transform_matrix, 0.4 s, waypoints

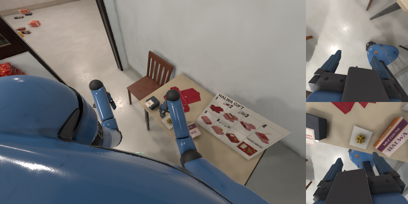R 453 78 166, 0 0 -100, 0 -100 0, 94. L 350 518 147, 0 0 -100, 0 -100 0, 94. Base. Camera 92 29 866, 50 23 -84, 42 -91 0
right matrix: 1.000 0.000 0.000 0.453 0.000 -1.000 0.000 0.078 0.000 0.000 -1.000 0.166; gripper: 0.094
left matrix: 1.000 0.000 0.002 0.350 0.000 -1.000 0.002 0.518 0.002 -0.002 -1.000 0.147; gripper: 0.094
base: 0.000 0.000 0.000

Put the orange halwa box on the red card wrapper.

right matrix: 0.996 0.087 0.004 0.457 0.087 -0.996 -0.008 0.069 0.003 0.008 -1.000 0.162; gripper: 0.056
left matrix: 1.000 -0.026 0.009 0.350 -0.026 -1.000 0.005 0.499 0.009 -0.005 -1.000 0.144; gripper: 0.056
